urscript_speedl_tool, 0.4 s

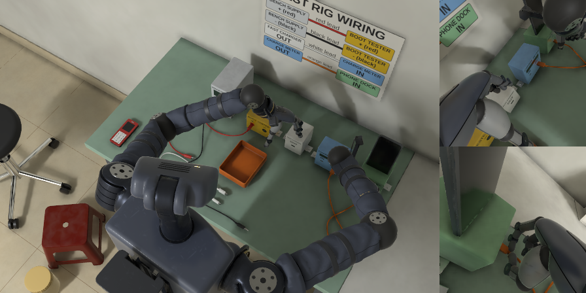R 415 1544 715, 2 100 2, 83 -1 -56, 0, tips 18 38 106, 24 53 109, 7 44 66, -10 41 60, -21 41 54. L 158 1411 863, 0 96 -28, -92 -11 -38, 96, tips 15 12 123, 21 -106 124, 4 -106 125, -13 -107 122, -28 -104 102. Base. Camera 1569, -3 86 51, 100 3 0

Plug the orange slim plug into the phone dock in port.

speedl(in_tool([0.000, 0.000, -0.002, 0.00, 0.00, 0.00]), a=5) # right
rq_move(255) # right
set_thumb([0.000, 0.007, -0.003]) # right
set_index([0.000, -0.007, -0.005]) # right
set_middle([0.000, 0.000, 0.000]) # right
set_ring([-0.002, 0.003, -0.002]) # right
set_little([0.000, 0.000, 0.000]) # right
speedl(in_tool([0.000, 0.000, 0.000, 0.00, 0.00, 0.00]), a=5) # left
rq_move(0) # left
set_thumb([0.000, 0.000, 0.000]) # left
set_index([0.000, 0.000, 0.000]) # left
set_middle([0.000, 0.000, 0.000]) # left
set_ring([0.000, 0.000, 0.000]) # left
set_little([0.000, 0.000, 0.000]) # left
set_base([0.000, 0.000, 0.000])
